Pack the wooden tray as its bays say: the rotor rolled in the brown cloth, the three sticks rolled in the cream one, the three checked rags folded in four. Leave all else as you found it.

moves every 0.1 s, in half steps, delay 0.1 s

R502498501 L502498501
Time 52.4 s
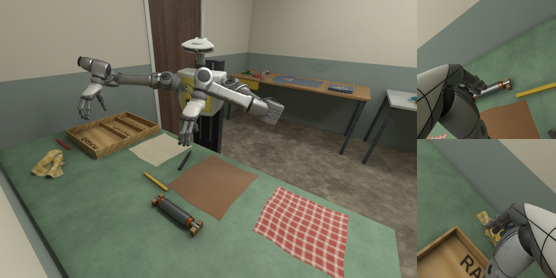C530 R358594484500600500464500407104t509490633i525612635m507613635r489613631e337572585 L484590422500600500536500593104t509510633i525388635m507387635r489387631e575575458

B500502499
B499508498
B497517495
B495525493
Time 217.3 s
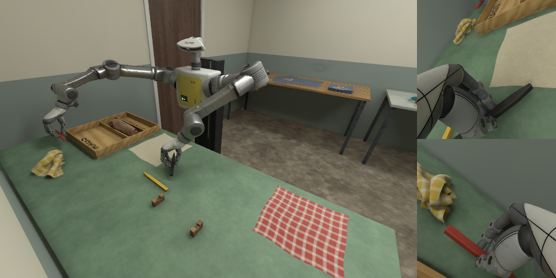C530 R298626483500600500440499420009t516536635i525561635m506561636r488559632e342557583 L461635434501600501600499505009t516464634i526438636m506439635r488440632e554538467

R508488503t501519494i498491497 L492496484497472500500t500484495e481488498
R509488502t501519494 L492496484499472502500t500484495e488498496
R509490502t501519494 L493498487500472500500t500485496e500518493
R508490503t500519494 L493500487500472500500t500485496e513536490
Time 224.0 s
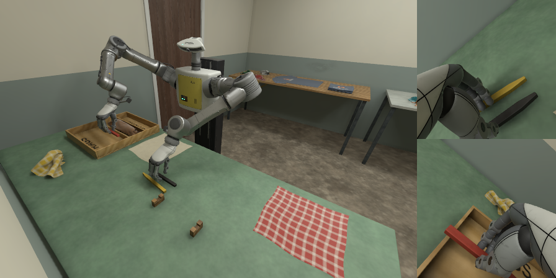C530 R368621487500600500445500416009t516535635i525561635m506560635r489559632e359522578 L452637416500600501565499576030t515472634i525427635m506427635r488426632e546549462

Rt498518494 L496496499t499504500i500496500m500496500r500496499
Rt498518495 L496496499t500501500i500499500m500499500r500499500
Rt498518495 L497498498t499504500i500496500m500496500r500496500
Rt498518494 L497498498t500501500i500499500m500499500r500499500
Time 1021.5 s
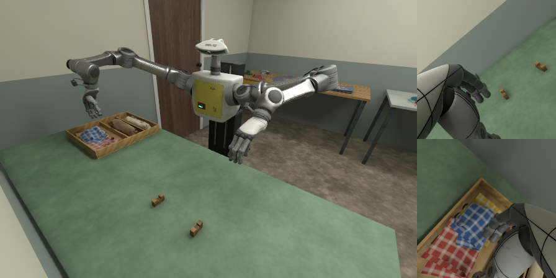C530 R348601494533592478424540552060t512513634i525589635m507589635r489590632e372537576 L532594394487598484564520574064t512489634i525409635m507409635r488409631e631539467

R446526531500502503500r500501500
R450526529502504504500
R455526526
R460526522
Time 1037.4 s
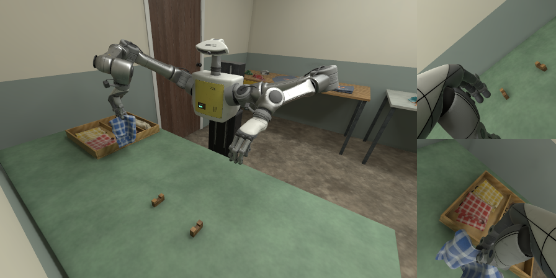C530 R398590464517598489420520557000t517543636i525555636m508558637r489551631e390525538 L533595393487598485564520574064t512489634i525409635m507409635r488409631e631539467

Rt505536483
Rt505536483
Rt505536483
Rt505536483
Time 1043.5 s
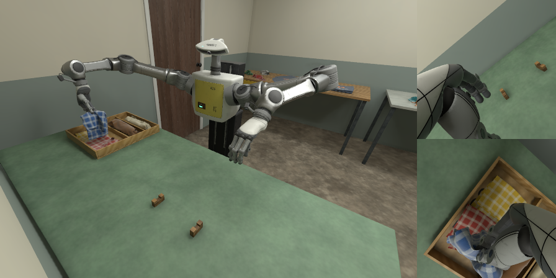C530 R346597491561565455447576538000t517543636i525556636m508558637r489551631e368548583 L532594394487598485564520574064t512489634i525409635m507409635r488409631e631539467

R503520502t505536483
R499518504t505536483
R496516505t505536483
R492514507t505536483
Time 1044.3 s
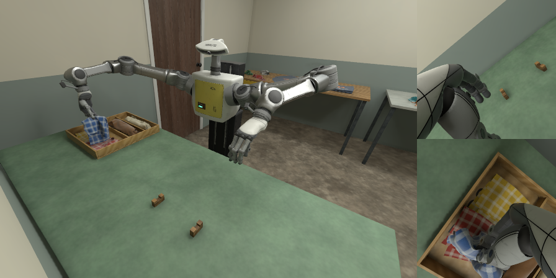C530 R344606493560565454448576539000t517543636i525556636m508558637r489551631e368550584 L532594394487598485564520574064t512489634i525409635m507409635r488409631e631539467

R483510515t505536483
R483510515497498500500t505536483
R485510513495496504500t505536483
R485510513494494505500t505536483
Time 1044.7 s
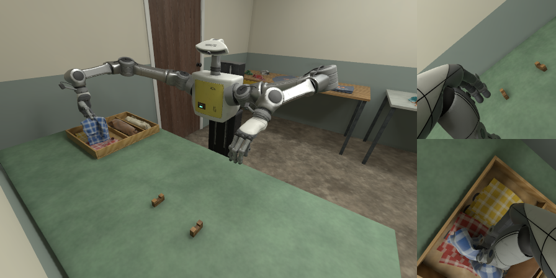C530 R340608496561565454448576538000t517543636i525556636m508558637r489551631e367552585 L532594394487598484564520574064t512489634i525409635m507409635r488409631e631539467

R483512515495492504500t505536483
R482512514495492504500t505536483
R481512511494494505500t505536483
R483510512494494505500t505536483
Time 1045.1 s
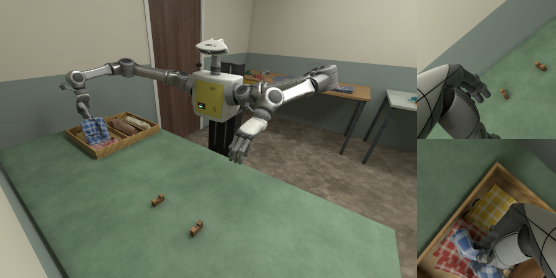C530 R336611498561564455444576532000t517543636i525556636m508558637r489551631e367554587 L532594394487598484564520574064t512489634i525409635m507409635r488409631e631539467

R483510512494492505500t505536483
R483510512494492505500t505536483
R483510512494492505500t505536483
R482510514494494505500t505536483
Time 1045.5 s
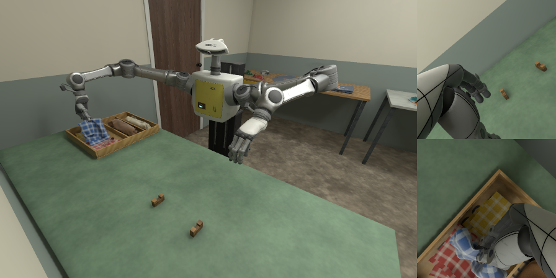C530 R332614500562564455440576525000t517543636i525556636m508558637r489551631e367556589 L532594394487598484564520574064t512489634i525409635m507409635r488409631e631539467

R482510514495494506500t505536483
R483510512496494505500t505536483
R484510511496494505500t505536483
R485510509498496506500t505536483
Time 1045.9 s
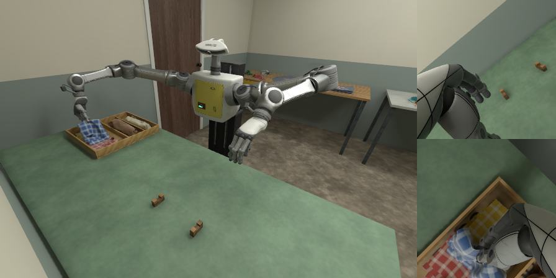C530 R328616503562565456436574519000t517543636i525556636m508558637r489551631e366557591 L532594394487598484564520574064t512489634i525409635m507409635r488409631e631539467

R486508512498496506500t505536483
R486508512498496506500t505536483
R486510512498496506500t505536483
R486510512498496506500t505536483
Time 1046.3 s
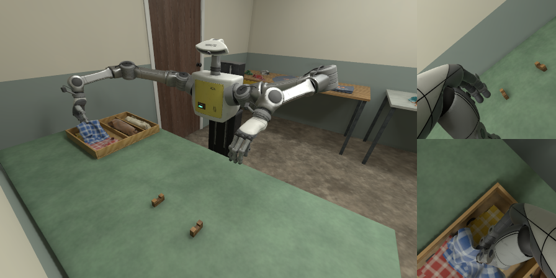C530 R325619505561567457432572516000t517543636i525556636m508558637r489551631e366559591 L532594394487598484564520574064t512489634i525409635m507409635r488409631e631539467

R484510511498496506500t505536483
R484508511498496506500t505536483
R487508510498496506500t505536483
R486508512498498506500t505536483
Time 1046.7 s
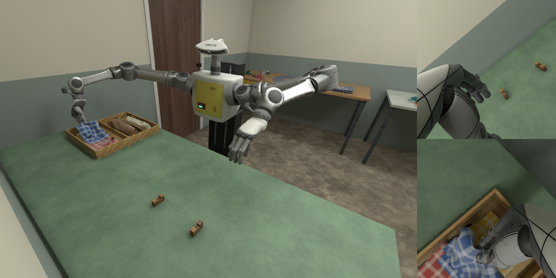C530 R321621507559569458429569513000t517543636i525556636m508558637r489551631e366560592 L532594394487598484564520574064t512489634i525409635m507409635r488409631e631539467

R486510512498496506500t505536483
R491506508t505536483
Rt505536483
Rt505536483
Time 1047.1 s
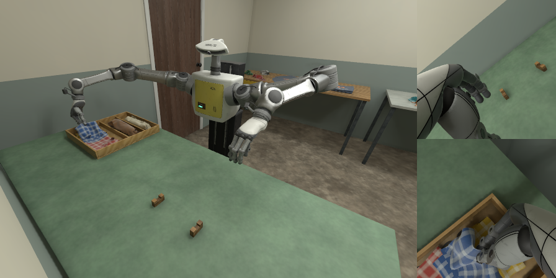C530 R318623509558570459426567510000t517543636i525556636m508558637r489551631e366561593 L532594394487598484564520574064t512489634i525409635m507409635r488409631e631539467

Rt505536483
Rt505536483
Rt505536483
Rt505536483
R503496500t505536483
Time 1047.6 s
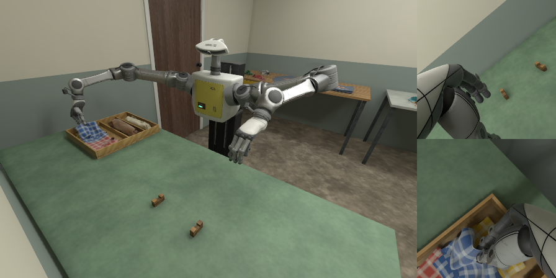C530 R318623509558570458426567510000t517543636i525556636m508558637r489551631e366561593 L532594394487598484564520574064t512489634i525409635m507409635r488409631e631539467

Rt505536483
R503498500t505536483
Rt505536483
Rt505536483
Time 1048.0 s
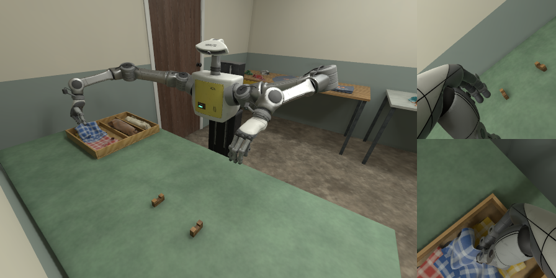C530 R318623508558570458426567510000t517543636i525556636m508558637r489551631e366561593 L532594394487598484564520574064t512489634i525409635m507409635r488409631e631539467

Rt505536483
R503500502t505536483
R504504505503502500500t505536483
R502510507504504498500t505536483
R502512507504506498500t505536483
R502512507506506499500t505536483
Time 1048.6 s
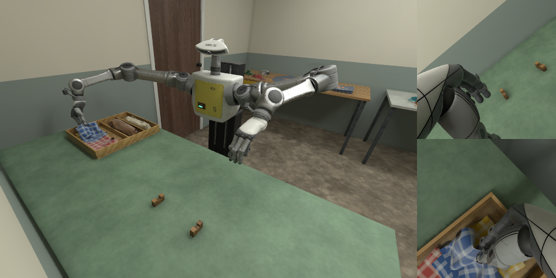C530 R318625509558571459427567512000t517543636i525556636m508558637r489551631e366562593 L532594394487598484564520574064t512489634i525409635m507409635r488409631e631539467

R504510508506504499500t505536483
R505510506506504499500t505536483
R504512508506506499500t505536483
R504510505506504499500t505536483
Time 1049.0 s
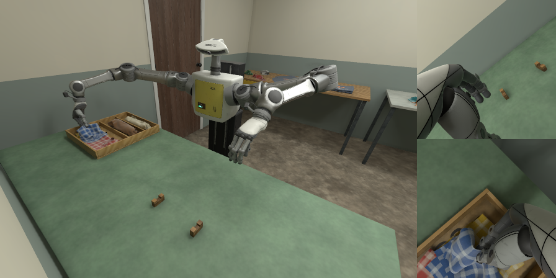C530 R319628510557572459428567518000t517543636i525556636m508558637r489551631e366562592 L532594394487598484564520574064t512489634i525409635m507409635r488409631e631539467

R502504504t505536483
Rt505536483
Rt505536483
Rt505536483
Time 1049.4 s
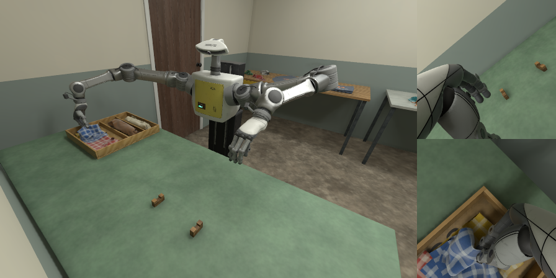C530 R319629511556572460429567521000t517543636i525556636m508558637r489551631e366562592 L532594394487598484564520574064t512489634i525409635m507409635r488409631e631539467

Rt504534484i495480491m497488493r500501500
R500498503t502521491i498490496m498494496r500505500
R498498503t501509496i498496498m499496497
R496496505t500498499i499504499m500502499r500508500
R496496505t500501499i499501499m500499499r500503500
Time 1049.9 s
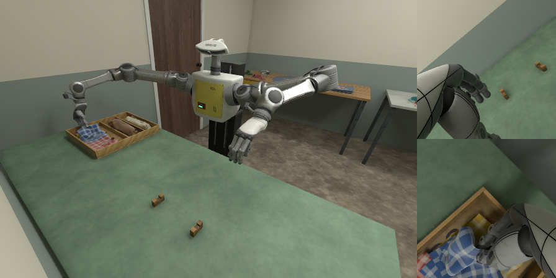C530 R318629511556572460429567521000t517543635i525557636m507558636r489556631e366562592 L532594394487598484564520574064t512489634i525409635m507409635r488409631e631539467

R494494508t500498500i499504499m500502499r500504500
R495494506t499494500i499507499m500506499r500506500
R499496504t498489499i500511499m500511499r500509500
R500498503t498489499i500510500m500511500r500509500
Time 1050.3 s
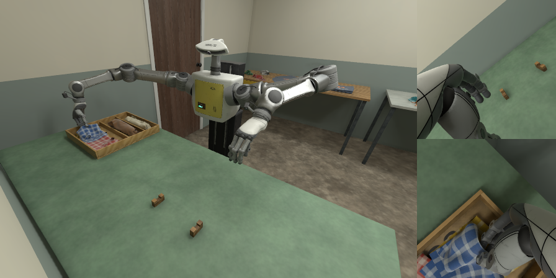C530 R317628512556572460429567521008t517539634i524563634m506563635r489563631e366562592 L532594394487598484564520574064t512489634i525409635m507409635r488409631e631539467

Rt498491500i500509501m500509501r500510500e500494493
Ri500505501
Rm500504501
Rm500503500
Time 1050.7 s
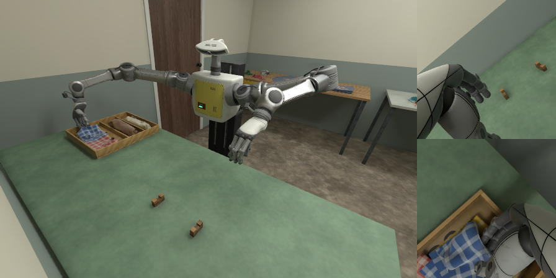C530 R317628512556572460429567521029t515528634i524573635m506572635r489573631e366561591 L532594394487598484564520574064t512489634i525409635m507409635r488409631e631539467

Rm500503500
R498498503502502501500r500502500
R492492507506504505500m500504500
R489486511510504510500
R490484513513504513500r500499500
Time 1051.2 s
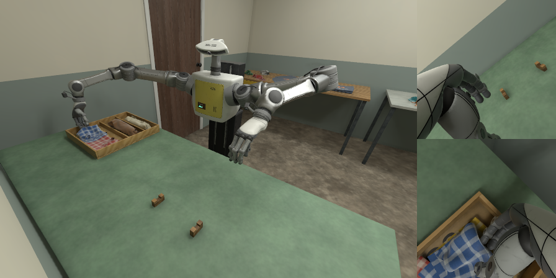C530 R316628513554575462427564524030t515528634i524574635m506575635r489575631e366560591 L532594393487598484564520574064t512489634i525409635m507409635r488409631e631539467

R495480506514506511500m500499500
R499476502516506512500m500498500
R503474500515506514500m500498500
R507470498515508514500
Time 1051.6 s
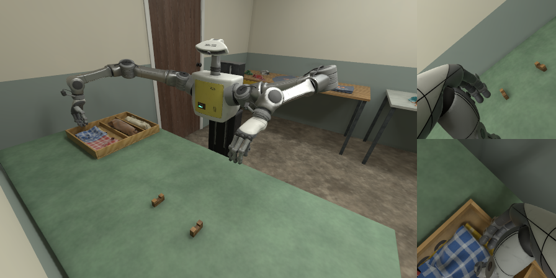C530 R314624514545583468423554534030t515528634i524574635m506575635r489574631e367556590 L532594394487598484564520574064t512489634i525409635m507409635r488409631e631539467

R510466497517508513500
R512464494517508513500
R513468490516508515500
R516476489515508514500
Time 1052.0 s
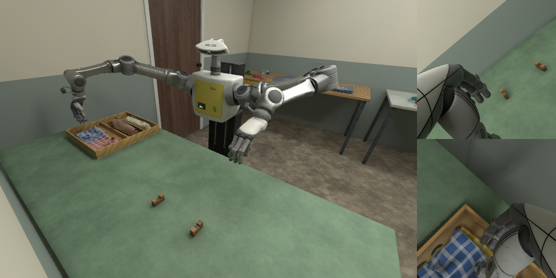C530 R315618514534591475421542544030t515528634i524574635m506574635r489574631e368550587 L532594394487598484564520574064t512489634i525409635m507409635r488409631e631539467

R520482487513506513500
R528486484511506511500
R536488480511506511500
R542490475511504511500
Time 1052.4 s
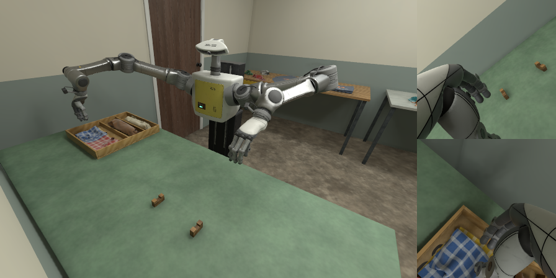C530 R319614511524595482420530552030t515528634i524574635m506574635r489574631e369545584 L532594394487598484564520574064t512489634i525409635m507409635r488409631e631539467

R546492470511504511500
R550494468511506511500
R548496471510504510500
R527496485
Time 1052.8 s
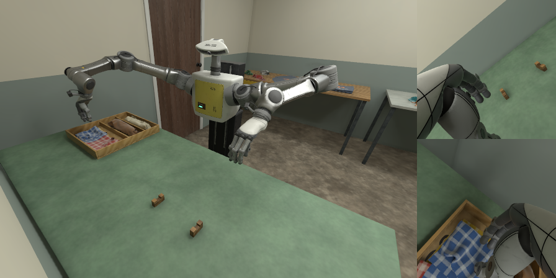C530 R329613504515598489420518557030t515528634i524574635m506574635r489574631e370542578 L532594394487598484564520574064t512489634i525409635m507409635r488409631e631539467

hold
R500500503
hold
R493506502502500501500
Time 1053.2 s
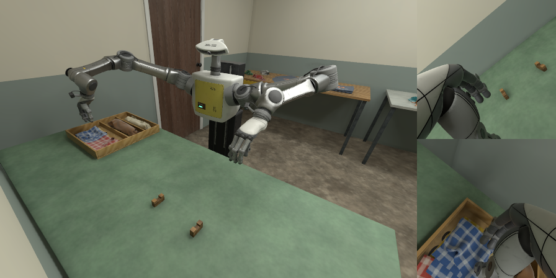C530 R331613503514599490419517557030t515528634i524574635m506574635r489574631e371541575 L532594394487598484564520574064t512489634i525409635m507409635r488409631e631539467

R473520502504500505500
R458534503507500508500
R455540503508500509500
R459538504507500510500
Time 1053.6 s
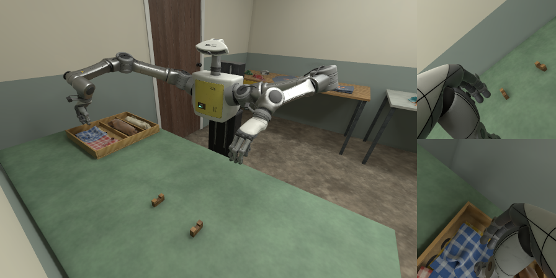C530 R324618503510599494419512557030t515528634i524574635m506574635r489574631e370544572 L532594394487598484564520574064t512489634i525409635m507409635r488409631e631539467

R466534502506500512500
R473530502506500512500
R482530501507500510500
R489528501504500508500
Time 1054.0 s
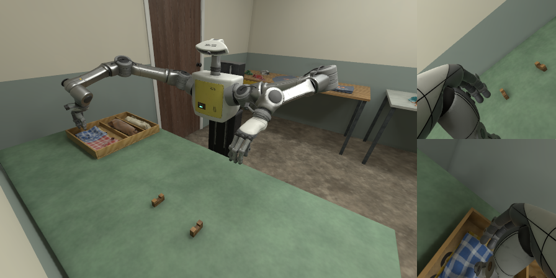C530 R317626504503600499418503558030t515528634i524574635m506574635r489574631e370548567 L532594394487598484564520574064t512489634i525409635m507409635r488409631e631539467

R493526502
R496524505500500503500
R498522503e501508486
R499520502
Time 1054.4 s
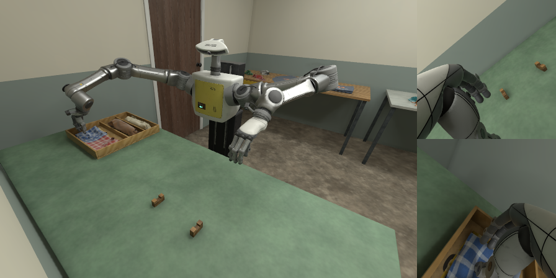C530 R315632504500600501418499558030t515528634i524574635m506574635r489574631e369551564 L532594394487598484564520574064t512489634i525409635m507409635r488409631e631539467

R500514500
R502512501
R502508501
R504506501
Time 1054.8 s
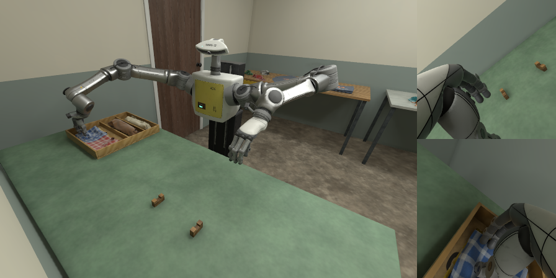C530 R315635504500600501418499558030t515528634i524574635m506574635r489574631e369552563 L532594394487598485564520574064t512489634i525409635m507409635r488409631e631539467

R506502499
R508500499
R510498497
R512498497
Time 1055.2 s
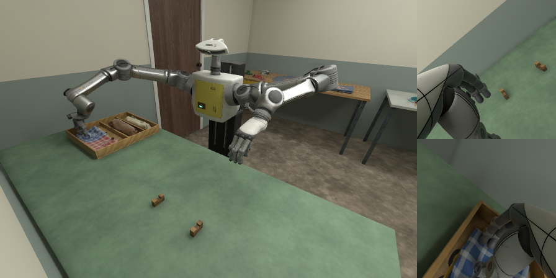C530 R316636503500600501418499558030t515528634i524574635m506574635r489574631e369553562 L532594394487598485564520574064t512489634i525409635m507409635r488409631e631539467

R515500494
R516500495
R516498495
R516498495
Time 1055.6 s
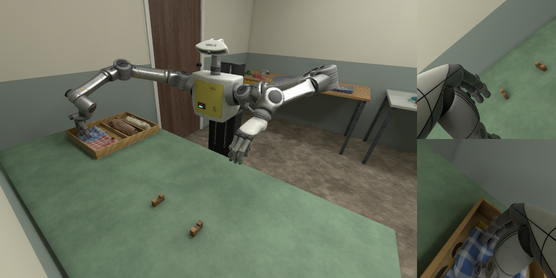C530 R319636502499600501418499558030t515528634i524574635m506574635r489574631e370552562 L532594394487598485564520574064t512489634i525409635m507409635r488409631e631539467

R515498494
R512498494
R511496496
R510494497
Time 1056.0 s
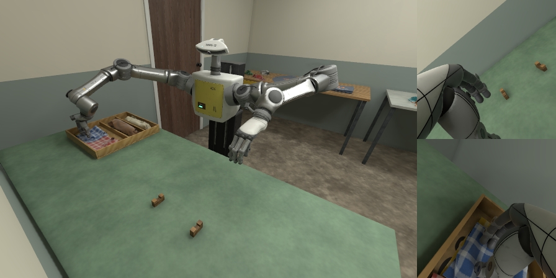C530 R322636500499600501418499558030t515528634i524574635m506574635r489574631e370552561 L532594394487598485564520574064t512489634i525409635m507409635r488409631e631539467

R507486498
R507480498498500499500
R510474497498500496500
R512472497496500495500
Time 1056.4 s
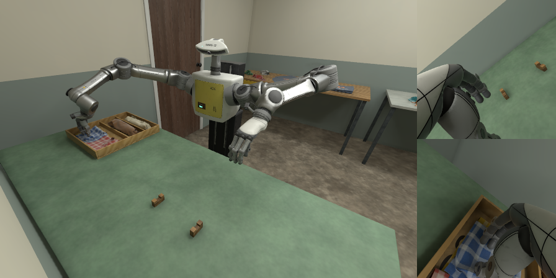C530 R324633499500600500418500558030t515528634i524574635m506574635r489574631e370551561 L532594394487598485564520574064t512489634i525409635m507409635r488409631e631539467

R514468495495500494500
R520466493495500491500
R525462491495500491500
R529458489493500492500
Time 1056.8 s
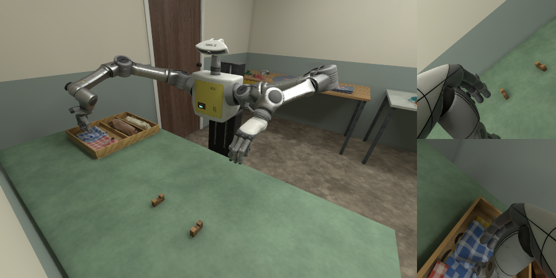C530 R328627497506600497419506558030t515528634i524574635m506574635r489574631e371548563 L532594394487598485564520574064t512489634i525409635m507409635r488409631e631539467

R533454490493500492500
R530458490496500492500
R518478496
R506494499498500499500
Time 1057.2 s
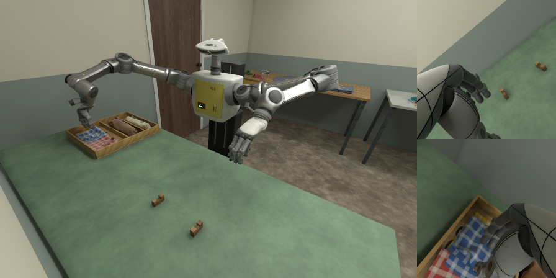C530 R334618495511599493419513558030t515528634i524574635m506574635r489574631e371544565 L533594394487598484564520574064t512489634i525409635m507409635r488409631e631539467

R502500501498500499500
hold
R506502495502500501500
R523512477504500505500
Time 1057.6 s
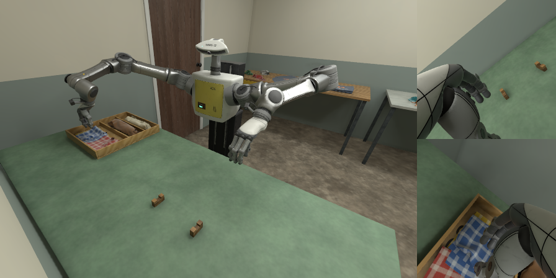C530 R334618495511599493419513558030t515528634i524574635m506574635r489574631e371543566 L532594394487598485564520574064t512489634i525409635m507409635r488409631e631539467

R537524462505500506500
R538528461505500506500
R534526466505500509500
R530524470505500509500
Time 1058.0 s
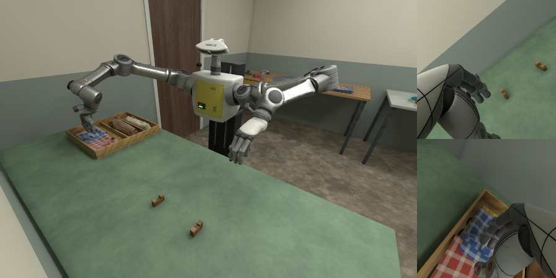C530 R341623487506600496419507558030t515528634i524574635m506574635r489574631e373545558 L532595393487598485564520574064t512489634i525409635m507409635r488409631e631539467

R527524475505500506500
R519524482505500506500
R513526487504500505500
R506524492
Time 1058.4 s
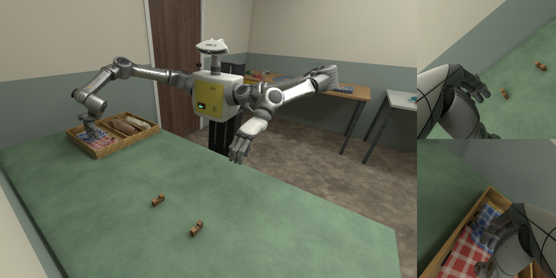C530 R346629482501600500419500558030t515528634i524574635m506574635r489574631e375548549 L532594393487598485564520574064t512489634i525409635m507409635r488409631e631539467

R504524495
R501522496
R501520496
R501516498
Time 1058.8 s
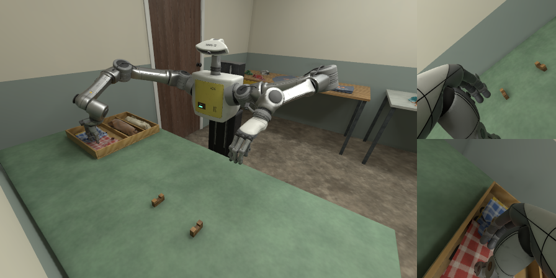C530 R346634480500600501419500558030t515528634i524574635m506574635r489574631e376551545 L532594394487598485564520574064t512489634i525409635m507409635r488409631e631539467

R503514500
R502510501
R502508501
R503506502
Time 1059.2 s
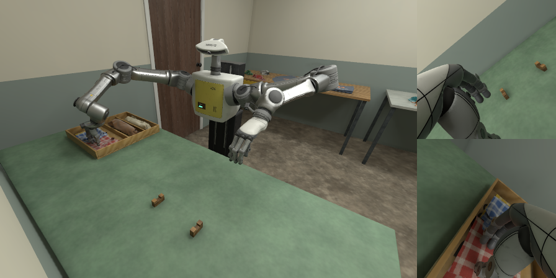C530 R347637480500600501419500558030t515528634i524574635m506574635r489574631e376553544 L532594393487598485564520574064t512489634i525409635m507409635r488409631e631539467

R504504501
R504502501
R507500500
R513498500
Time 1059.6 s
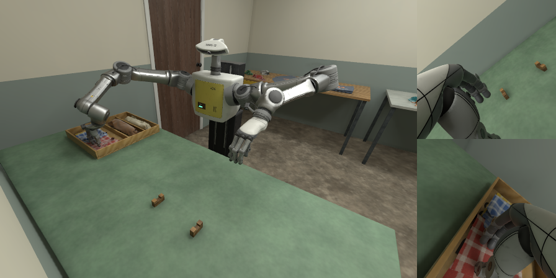C530 R347638479500600501419500558030t515528634i524574635m506574635r489574631e376553544 L533594393487598485564520574064t512489634i525409635m507409635r488409631e631539467

R516498499
R518498499e507494488
R516498499
hold
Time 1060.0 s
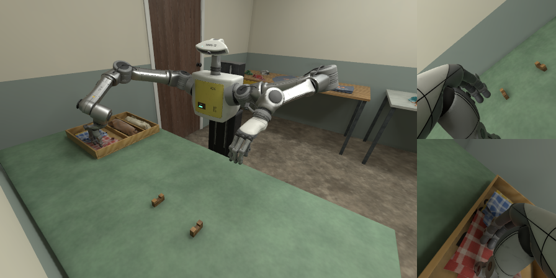C530 R351638479500600500419500558030t515528634i524574635m506574635r489574631e376552543 L532594393487598485564520574064t512489634i525409635m507409635r488409631e631539467

hold
R500500503
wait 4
R498500503
hold
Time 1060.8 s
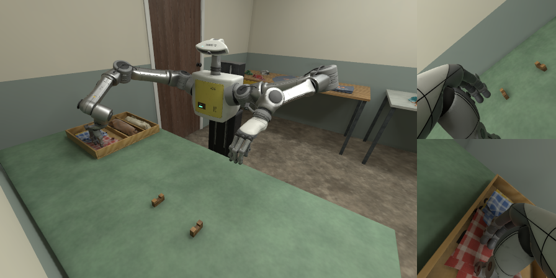C530 R351638479500600501419500558030t515528634i524574635m506574635r489574631e377552542 L533595393487598485564520574064t512489634i525409635m507409635r488409631e631539467

hold
R500498503
hold
R506498502
R513498500
R516498499
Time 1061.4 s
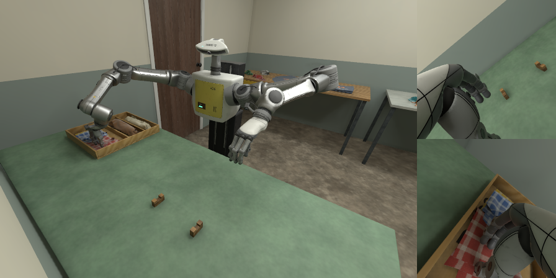C530 R352638479500600500419500558030t515528634i524574635m506574635r489574631e377552542 L532594393487598485564520574064t512489634i525409635m507409635r488409631e631539467

R514498501
R512498501
hold
R503492502
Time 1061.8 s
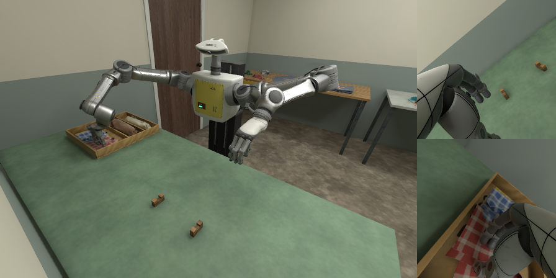C530 R355638478500600500419500558030t515528634i524574635m506574635r489574631e377552542 L533594393487598485564520574064t512489634i525409635m507409635r488409631e631539467

R503486502
R503480502
R503478502498498499500
R503472502495498494500
